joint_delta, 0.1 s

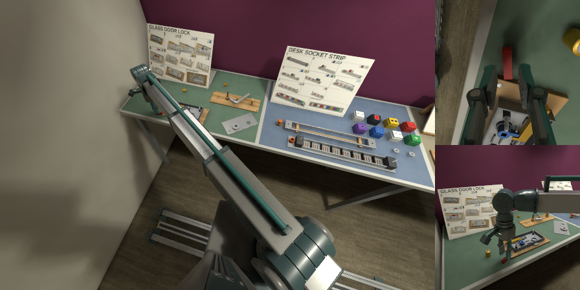R joints -55 90 201 201 0 -89 -57, 546 705 926, 0 0 -100, 93 37 0, 24. Torso joints 669. Camera 19 189 1642, 48 14 -86, 29 -96 0

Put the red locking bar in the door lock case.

R500486500500500514500500
